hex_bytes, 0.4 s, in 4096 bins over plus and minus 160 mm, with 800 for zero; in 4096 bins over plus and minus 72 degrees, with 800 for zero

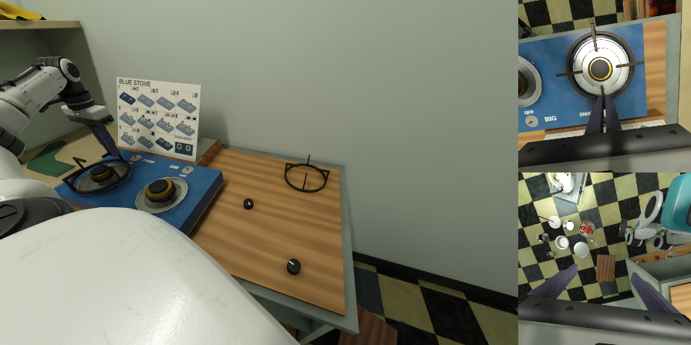R 388 307 -215, 0 100 0, -76 0 64, 128. L -528 357 520, 0 100 0, -95 0 30, 6. Base. Head 40 41. Camera 518, 0 66 75, 100 0 0

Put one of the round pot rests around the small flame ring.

8008008008008008000007FE8068A7800800800FFF800800800800800
